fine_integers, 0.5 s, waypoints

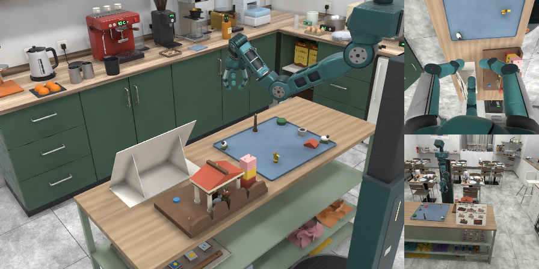R 606 125 402, 6 -2 -100, -80 59 -6, 37, tips 0 -25 153, 23 13 153, -25 15 152. Base. Camera -636 1324 1111, 68 -54 -49, -64 -77 -4
60606,12486,40211,-13962,27621,-689,3709,0,-2522,15286,2272,1312,15265,-2519,1454,15239,0,0,0

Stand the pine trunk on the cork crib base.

70189,-4354,43612,-13119,27859,-1326,2737,0,-2253,15188,1967,1136,15160,-1995,1167,15241,3,-1,1
